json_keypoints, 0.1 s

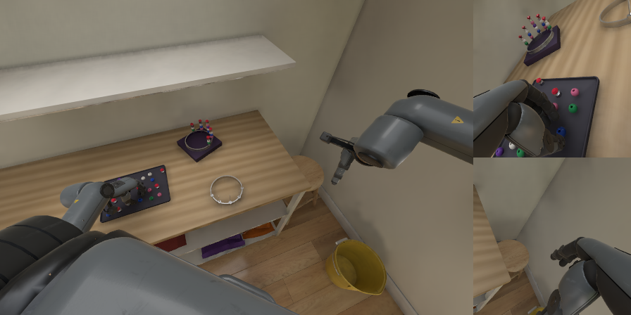R 520 -144 1073, 0 0 -100, 96 -28 0, 96, tips 17 -13 122, 29 106 123, 6 107 125, -18 107 121. L 289 527 818, 0 0 -100, -100 1 0, 22, tips 16 -27 124, 25 -66 125, 6 -66 125, -13 -40 67. Camera 121 28 1500, 58 23 -78, 36 -93 0
{"right": {"points": [520.2, -144.0, 1193.4, 464.4, -127.6, 1073.5, 575.8, -159.8, 1073.4], "thumb": [16.9, -12.7, 121.9], "index": [29.1, 106.0, 123.5], "middle": [5.6, 107.0, 124.6], "ring": [-18.0, 106.8, 121.1]}, "left": {"points": [288.9, 526.0, 938.4, 267.5, 526.8, 818.5, 309.7, 526.4, 818.4], "thumb": [16.5, -27.1, 123.9], "index": [25.2, -65.8, 124.8], "middle": [5.6, -65.9, 124.5], "ring": [-13.1, -40.2, 66.5]}}

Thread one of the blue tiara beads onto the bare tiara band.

{"right": {"points": [520.3, -144.1, 1193.4, 464.4, -127.7, 1073.5, 575.9, -159.9, 1073.3]}, "left": {"points": [289.4, 525.1, 923.3, 267.8, 525.9, 803.4, 310.3, 525.5, 803.2], "thumb": [16.6, -27.0, 123.9], "index": [24.9, -66.2, 125.0], "middle": [5.6, -66.0, 125.0], "ring": [-13.1, -40.2, 66.6]}}
